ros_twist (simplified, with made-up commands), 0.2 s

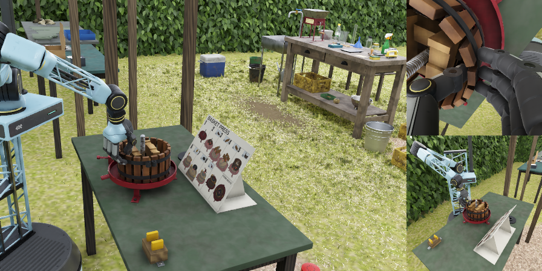R 575 68 172, -3 24 -97, -45 -87 -21, 9, tips 0 -17 175, 30 12 178, 0 16 177, -30 12 178. Base. Camera 1347 -1261 909, -28 88 -38, 94 33 6

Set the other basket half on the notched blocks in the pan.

twist: {linear: {x: 0.001, y: 0.000, z: -0.004}, angular: {x: -0.02, y: 0.00, z: 0.00}}
gripper: {position: 0.000}
thumb: {thumb_x: 0.000, thumb_y: -0.110, thumb_z: 0.050}
index: {index_x: 0.000, index_y: 0.059, index_z: 0.030}
middle: {middle_x: 0.000, middle_y: 0.055, middle_z: 0.025}
ring: {ring_x: 0.000, ring_y: 0.064, ring_z: 0.031}
cmd_vel: {linear: {x: 0.000, y: 0.000}, angular: {z: 0.00}}
